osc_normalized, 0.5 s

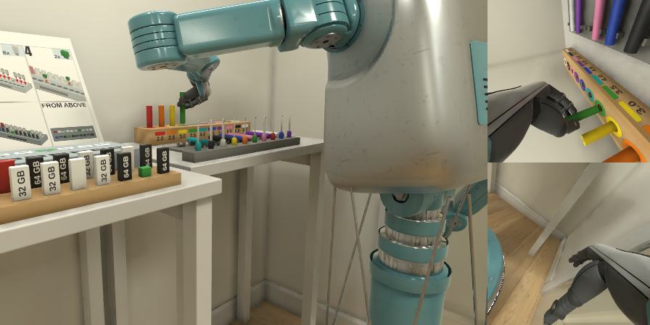R 151 -290 422, 1 0 -100, 100 1 1, 96, tips 15 -12 123, 21 106 124, 4 106 125. L 617 251 912, 78 30 -55, -35 94 0, 10, tips 15 -34 125, 23 -60 126, 6 -60 126. Base. Camera -417 802 962, 78 -59 -19, -60 -80 2

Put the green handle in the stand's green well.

[0.000, 0.000, 0.000, 0.000, 0.000, 0.000, -1.00, 0.000, 0.000, 0.000, 0.000, 0.000, 0.000, 0.000, 0.000, 0.000, -0.001, 0.002, -0.062, 0.009, 0.009, 0.000, 1.00, 0.000, 0.000, 0.000, 0.000, 0.000, 0.000, 0.000, 0.000, 0.000, 0.000, 0.000, 0.000]
